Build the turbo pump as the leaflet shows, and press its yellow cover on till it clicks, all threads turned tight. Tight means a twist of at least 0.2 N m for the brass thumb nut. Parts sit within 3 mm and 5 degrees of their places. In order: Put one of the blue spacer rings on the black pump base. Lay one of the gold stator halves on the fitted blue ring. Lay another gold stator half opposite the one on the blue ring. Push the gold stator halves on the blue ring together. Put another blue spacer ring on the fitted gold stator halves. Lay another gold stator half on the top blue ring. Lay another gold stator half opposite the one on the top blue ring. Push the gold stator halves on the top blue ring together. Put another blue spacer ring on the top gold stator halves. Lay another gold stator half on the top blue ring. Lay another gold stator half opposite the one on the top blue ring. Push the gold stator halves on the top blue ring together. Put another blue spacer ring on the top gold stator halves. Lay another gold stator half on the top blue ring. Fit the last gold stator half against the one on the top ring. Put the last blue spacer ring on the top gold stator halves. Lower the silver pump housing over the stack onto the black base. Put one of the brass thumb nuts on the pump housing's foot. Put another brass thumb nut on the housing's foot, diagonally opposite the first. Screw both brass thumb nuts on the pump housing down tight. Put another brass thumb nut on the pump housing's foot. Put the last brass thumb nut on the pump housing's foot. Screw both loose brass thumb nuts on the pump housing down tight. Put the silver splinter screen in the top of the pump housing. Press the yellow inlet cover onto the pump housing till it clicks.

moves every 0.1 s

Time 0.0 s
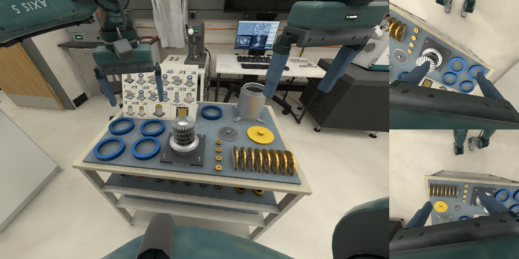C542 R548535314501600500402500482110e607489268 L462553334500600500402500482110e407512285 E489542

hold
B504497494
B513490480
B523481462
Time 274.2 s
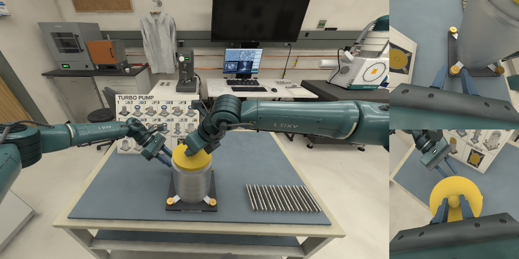C535 R497586339465586537572500569027e585532291 L477619358569570483477500403034e402552309 E511534

R500501500
R500499500
R500497499
hold
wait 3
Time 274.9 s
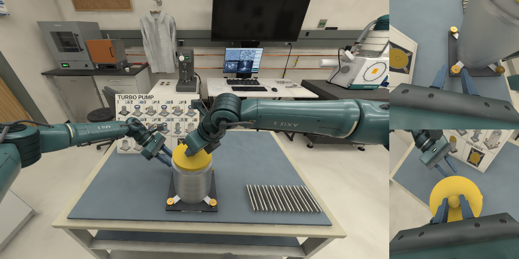C535 R497586339465587536572500569027e585531291 L477619358569570483477500403034e402552308 E511534

hold
R501497499500500500515 L498498494
L495496486
L491492475
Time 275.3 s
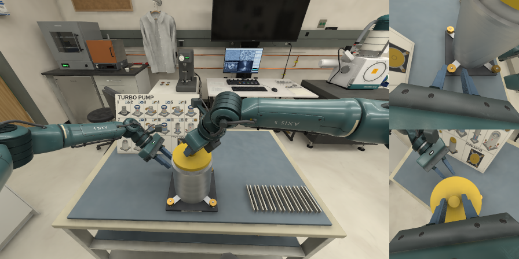C535 R497585339465586536572500569040e586531291 L476617354569570483477500403034e400551306 E511534

R500499499 L487488464
R500493500 L484486457
R500483499 L483484452e466485467
R502472498 L482483449
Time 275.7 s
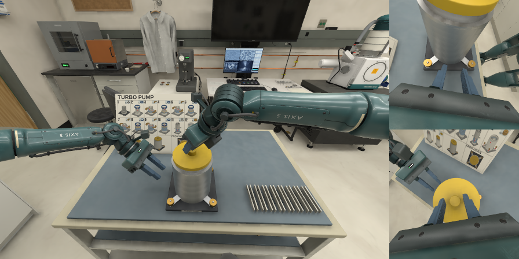C535 R497579338465587536572500570042e586529290 L469610334569571484477500403034e385545294 E511534

R506466496 L483483450
R519478489e519486488 L484485455
R533495481 L487488462
R542504477 L491491473
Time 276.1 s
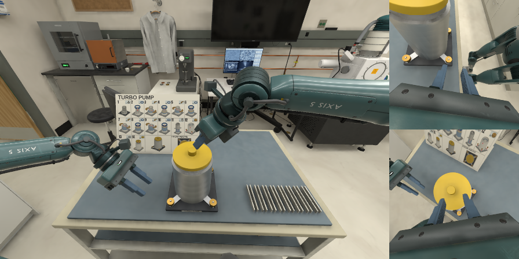C535 R508572332465587536572500569042e594524285 L462605316569570484477500403034e374544276 E511534

R544508475 L495495484
R544510474 L498498493
R544511474
R539509477 L500500500
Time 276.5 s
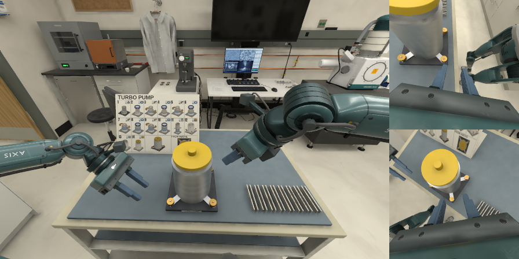C535 R527576321465586536572500569042e612528272 L461604313569570484477500403034e372544272 E511534

R532507481e526506470
R522505487e518502477
R513503492
R506501497
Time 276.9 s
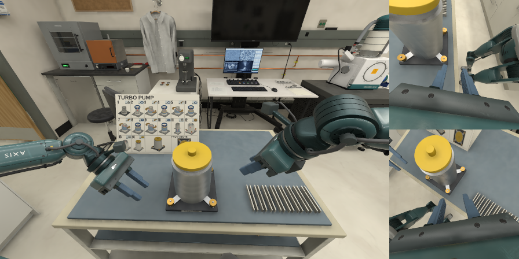C535 R535578316465587536572500569042e621530261 L461604313569570483477500403034e372544272 E511534

hold
hold
hold
hold
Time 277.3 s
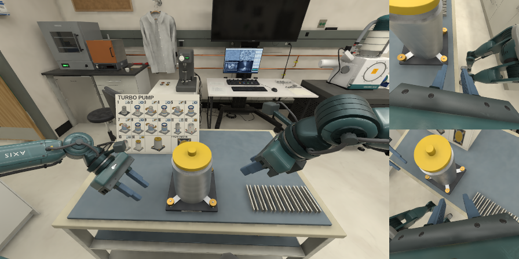C535 R536578316465587536572500569042e621531261 L461604313569570483477500403034e372544272 E511534

hold
hold
hold
hold
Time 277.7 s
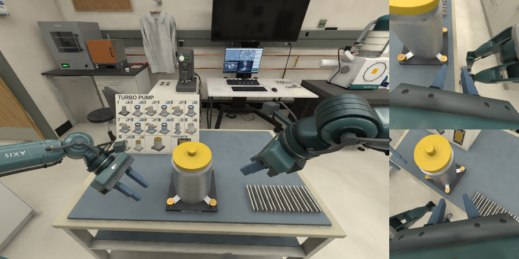C535 R536578316465587536572500569042e621530261 L461604313569570483477500403034e372544272 E511534

done
